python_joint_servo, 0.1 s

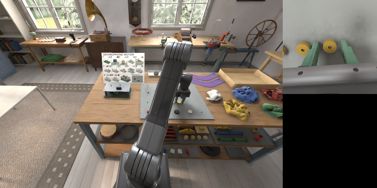R joints 22 54 71 0 54 -23, 576 -279 24, -1 0 -100, 2 -100 0, 43. Torso joints 430. Base. Head 3 41. Camera -84 2 679, 75 3 -66, 5 -100 0
arm.servo_j([0.384, 0.951, 1.248, 0.000, 0.947, -0.402])
arm.gripper.move(0.043)
torso.move(0.430)
base.move(0.000, 0.000, 0.000)
head.move(0.045, 0.720)

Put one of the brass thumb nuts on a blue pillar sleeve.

arm.servo_j([0.386, 0.950, 1.249, 0.003, 0.944, -0.405])
arm.gripper.move(0.008)
head.move(0.043, 0.721)
